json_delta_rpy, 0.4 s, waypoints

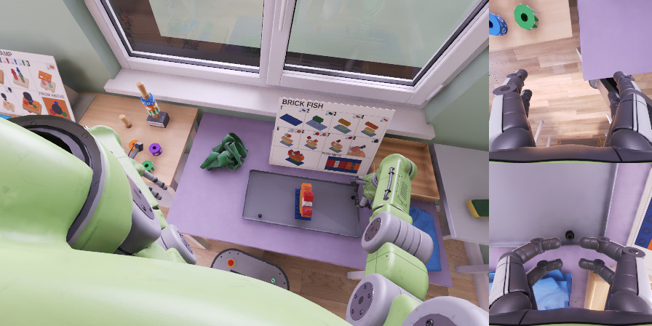R 538 -309 28, 0 0 -100, 98 19 0, 24, tips 18 -20 131, 18 20 130, -18 20 130, -18 -20 131. L 234 444 197, 0 0 -100, 0 -100 0, 126, tips 18 74 147, 18 -74 147, -18 -74 147, -18 74 147. Base. Camera 93 23 891, 43 16 -89, 35 -94 0

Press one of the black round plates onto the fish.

{"right": {"position": {"x": -1.3, "y": -0.8, "z": -7.5}, "rotation": {"roll": 0.0, "pitch": 0.0, "yaw": -0.5}, "thumb": {"thumb_x": 0.0, "thumb_y": 0.3, "thumb_z": -0.6}, "index": {"index_x": 0.0, "index_y": 0.3, "index_z": 0.1}, "middle": {"middle_x": 0.0, "middle_y": 0.3, "middle_z": 0.1}, "ring": {"ring_x": 0.0, "ring_y": -0.3, "ring_z": 0.1}}, "left": {"position": {"x": -0.1, "y": 0.1, "z": 0.0}}, "base": {"forward": -0.1, "left": -0.2, "turn_left": 0.0}}
